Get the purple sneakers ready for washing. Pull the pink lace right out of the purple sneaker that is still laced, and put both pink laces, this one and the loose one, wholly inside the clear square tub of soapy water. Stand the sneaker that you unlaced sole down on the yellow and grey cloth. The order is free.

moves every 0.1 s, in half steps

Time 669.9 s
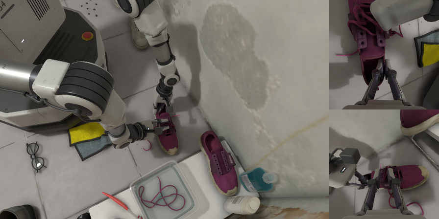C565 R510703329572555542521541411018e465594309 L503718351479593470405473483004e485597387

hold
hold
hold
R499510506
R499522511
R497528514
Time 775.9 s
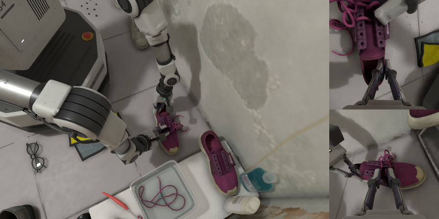C565 R511712325561556555543535417019e462603299 L503718351479593470405473482004e485597387

hold
R503500504
hold
hold
R501498503
R501498503500498500481
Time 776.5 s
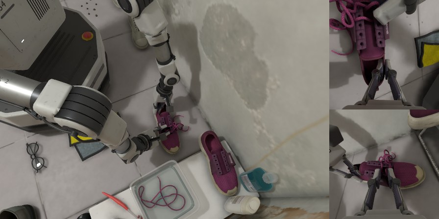C565 R512712325561557555542535417019e462604300 L503718351479593470405473482004e485597387

hold
hold
hold
hold
hold
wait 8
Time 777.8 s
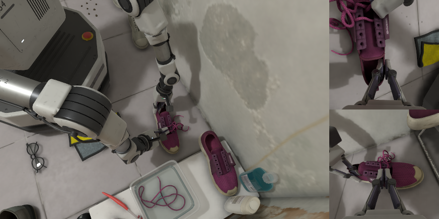C565 R512712325561557555543535416003e462603300 L503718352479593470405473482004e485597387

R497490505
R496484503
R497486501
hold
hold
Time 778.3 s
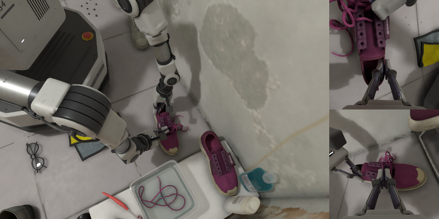C565 R511710325561557556543535417003e462602299 L503718351479593470405473484004e485597387

hold
R499490497
R498486495
hold
hold
hold
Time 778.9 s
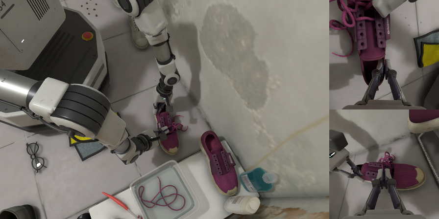C565 R511709324561557556543535417003e462600299 L503718351479593469405474484004e485597387

R498494499
hold
R499492497
R500488496
hold
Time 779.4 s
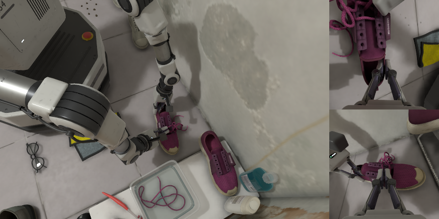C565 R512708324561557556543535417003e462600299 L503718351479593469405474484004e485597387

hold
hold
hold
hold
hold
R498490499 L497510501
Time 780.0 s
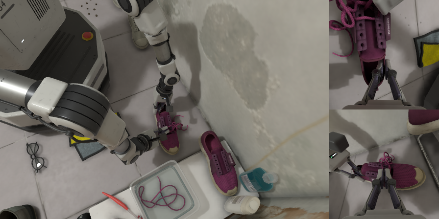C565 R512707324561557556543535417003e462599299 L503718351479593469405474484003e485597387

R498486499 L497516501
R499486497 L497518501
hold
hold
hold
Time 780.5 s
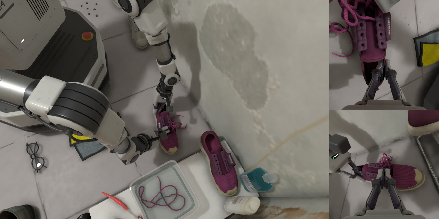C565 R512706324561557555543535417003e462598299 L503718351479593469405473484003e485597387

hold
hold
hold
hold
hold
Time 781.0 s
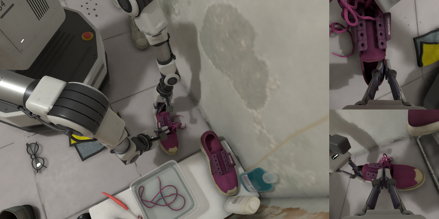C565 R512706324561557555543535417003e462598299 L503718351479593470405473484003e485597387

hold
hold
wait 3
R506490497
R514486496
R512486495
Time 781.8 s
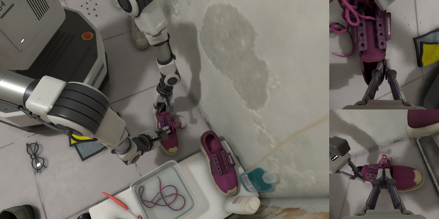C565 R513706323560557556543535417003e462598299 L503718351479593469405473484003e485597387

hold
hold
hold
hold
hold
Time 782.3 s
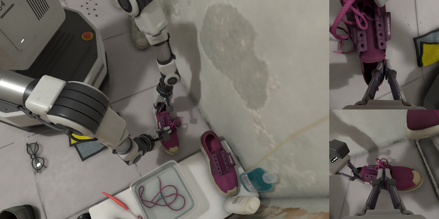C565 R514705323560557556543535417003e462598299 L503718351479593470405473484003e485597387

hold
R507490495
R516490493
R511486492
hold
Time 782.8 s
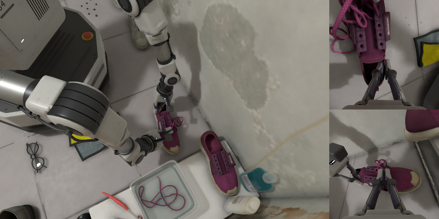C565 R516705323560557556543535417003e462598299 L503718351479593470405473484003e485597387

hold
L496520500
hold
hold
hold
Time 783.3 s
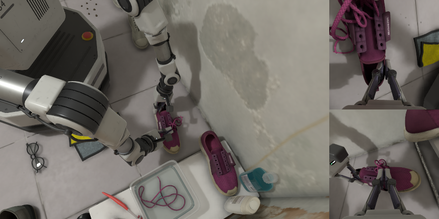C565 R516705323560557556543535417003e462597298 L503718351479593470405474484003e485597387

R509490496
R516490495
R514492496
hold
R503490495
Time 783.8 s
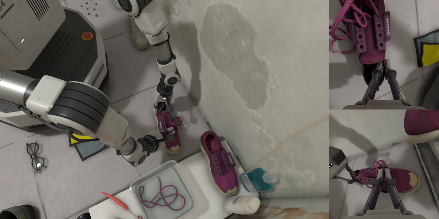C565 R517705322560557556543535417003e462598299 L503718351479593470405474483003e485597387

hold
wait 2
R492498502 L496512500
R484506507 L496506500
R484506507501502498500 L496504500
hold
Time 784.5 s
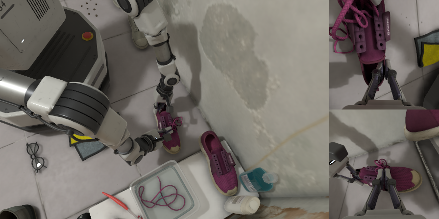C565 R515706323561556556543535417003e462599299 L503718351480593471405474483003e484597387

hold
hold
hold
R501504503500500500517
hold
hold
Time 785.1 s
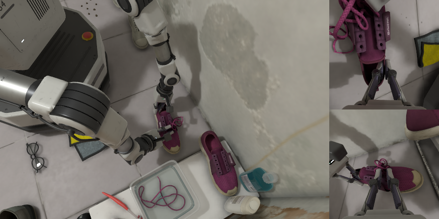C565 R515706324561556556543536417020e462599299 L503718351480593470405474483003e484597387

hold
hold
hold
hold
hold
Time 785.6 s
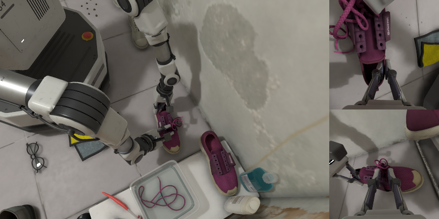C565 R515706324561556556543536417020e462599299 L503718351480593470405474483003e484597387

hold
hold
hold
R481498496
R463496493
R458496493
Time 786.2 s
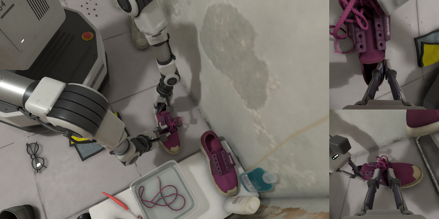C565 R511706323561556555543535417020e462598298 L503718351480593471405474483003e484597387

R465498496
R479498497
R491498500
hold
hold
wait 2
